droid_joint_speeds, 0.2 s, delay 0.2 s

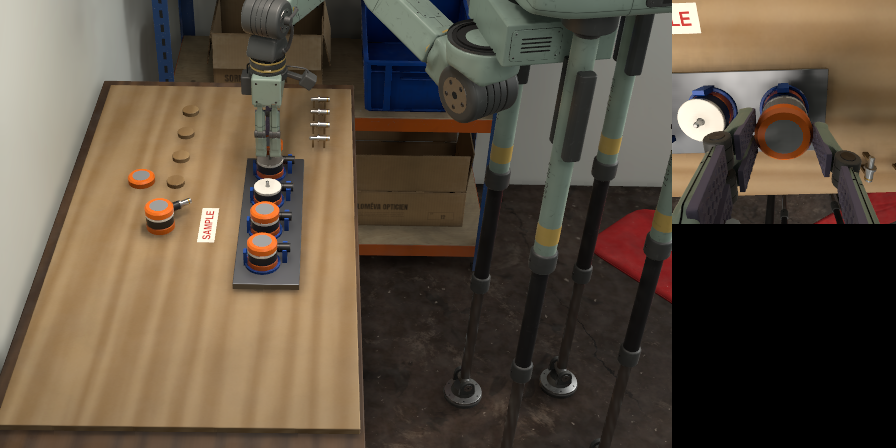R joints 68 106 -73 121 -67 95 -111, 610 -24 905, 0 0 -100, -22 -98 0, 48. Torso joints 575. Base. Camera 808 1553 1932, -16 -78 -61, -98 19 2

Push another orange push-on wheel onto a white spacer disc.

[0.00, -0.05, -0.09, 0.05, -0.09, -0.06, 0.02, 0.68, 0.000, 0.000, 0.000, 0.00]
